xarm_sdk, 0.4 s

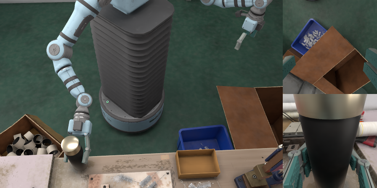R 364 -690 99, 60 -76 -26, -78 -62 0, 60. L 553 211 204, 0 0 -100, 0 100 0, 120. Camera 782 -798 1022, -38 44 -81, 74 67 1
right.set_servo_cartesian([364.3, -690.4, 98.8, -179.5, -74.9, -52.0])
right.set_gripper_position(428)
left.set_servo_cartesian([552.6, 210.7, 204.3, 179.9, -0.1, -179.9])
left.set_gripper_position(850)

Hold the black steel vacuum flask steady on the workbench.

right.set_servo_cartesian([363.8, -689.2, 118.9, -179.5, -75.0, -51.9])
right.set_gripper_position(345)
left.set_servo_cartesian([551.9, 211.8, 204.5, 180.0, 0.0, -180.0])
